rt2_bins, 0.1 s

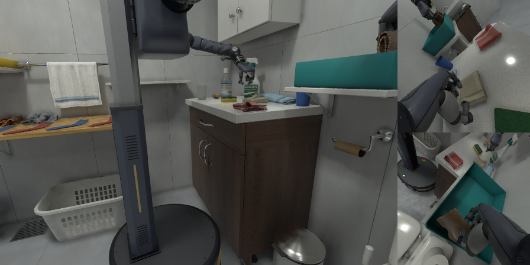R 588 -507 1085, -2 -32 -95, 8 94 -32, 0, tips 18 37 106, 19 57 107, 7 45 62, -10 43 56, -22 42 51. L 579 168 962, 11 1 -99, -8 100 0, 24, tips 17 -20 106, 16 -75 108, 6 -43 74, -10 -40 66, -22 -39 59. Base. Camera -162 -812 1000, 38 89 -26, 91 -41 -3

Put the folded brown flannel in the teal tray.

0 128 128 125 125 128 129 255 128 128 128 128 128 128 128 128 128 128 128 128 128 128 128 128 128 128 128 128 128 189 128 128 128 128 128 128 128 128 128 128 128 128 128 128 128 128 128 128
